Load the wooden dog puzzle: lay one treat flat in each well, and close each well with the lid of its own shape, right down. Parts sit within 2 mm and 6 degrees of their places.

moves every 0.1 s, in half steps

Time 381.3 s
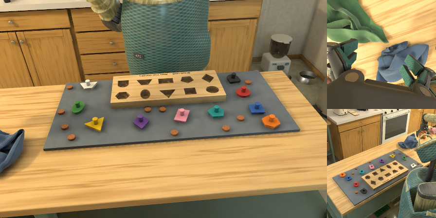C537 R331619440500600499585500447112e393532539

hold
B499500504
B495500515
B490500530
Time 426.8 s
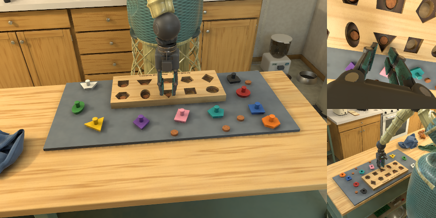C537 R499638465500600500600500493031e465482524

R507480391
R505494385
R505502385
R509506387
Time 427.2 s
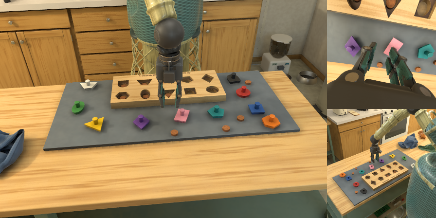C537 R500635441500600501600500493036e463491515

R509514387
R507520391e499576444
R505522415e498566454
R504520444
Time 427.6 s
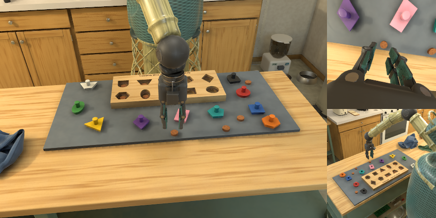C537 R501639418500600501600500493036e463506504

R503512475
hold
hold
hold
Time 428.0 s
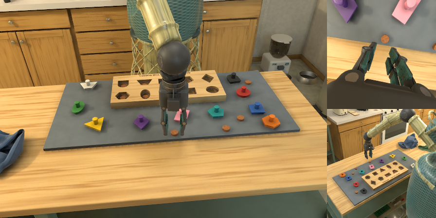C537 R502641415500600500600500493036e463509502

R502530515
R503556528
R504554526
R503528512
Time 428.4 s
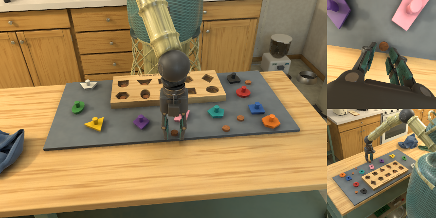C537 R502649419500600500600500493036e465512501

R500510504
hold
hold
R500500500500500500482
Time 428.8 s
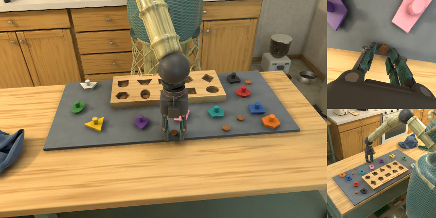C537 R502651420500600500600500493036e465512501

hold
hold
hold
hold
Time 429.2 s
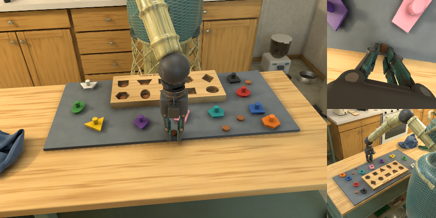C537 R502651420500600500600500493020e465512501

hold
R502482503
R504464511
R513444537
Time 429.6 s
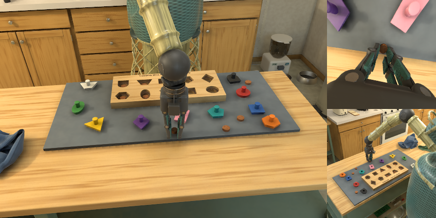C537 R502647420500600500600500493019e465509502

R522440564
R528446581
R531462591
R533478597
